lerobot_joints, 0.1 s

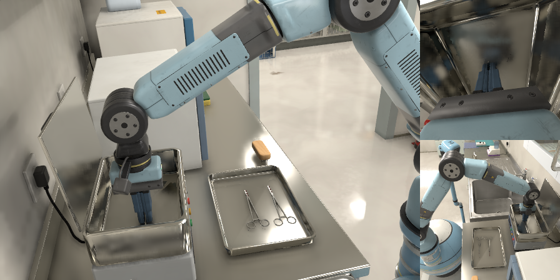R joints -90 32 -2 86 1 62 92, 180 710 126, 0 0 -100, 8 100 0, 4. Camera -457 665 623, 87 -14 -48, -20 -98 -7
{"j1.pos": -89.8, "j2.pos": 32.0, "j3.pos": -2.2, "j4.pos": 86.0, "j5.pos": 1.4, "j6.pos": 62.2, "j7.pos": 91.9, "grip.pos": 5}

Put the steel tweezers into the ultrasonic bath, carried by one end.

{"j1.pos": -89.7, "j2.pos": 32.0, "j3.pos": -2.1, "j4.pos": 86.0, "j5.pos": 1.4, "j6.pos": 62.2, "j7.pos": 91.5, "grip.pos": 22}
